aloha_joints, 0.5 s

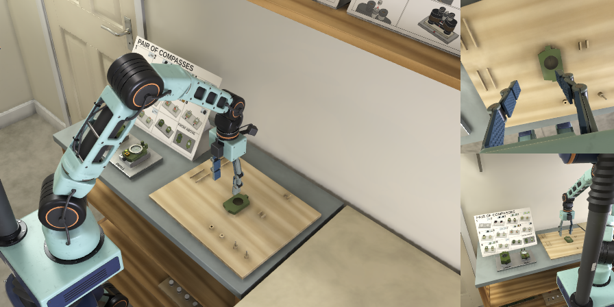R joints 33 29 30 106 -18 50 5, 494 -75 95, 0 0 -100, 1 -100 0, 74. Torso joints 352. Base. Camera -271 -859 1147, 53 54 -65, 72 -69 2
[0.572, 0.503, 0.517, 1.857, -0.313, 0.865, 0.088, 0.54, 0.352, 0.000, 0.000, 0.000]

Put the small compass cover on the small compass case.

[0.606, 0.584, 0.479, 1.824, -0.361, 0.816, 0.054, 0.54, 0.352, 0.000, 0.000, 0.000]
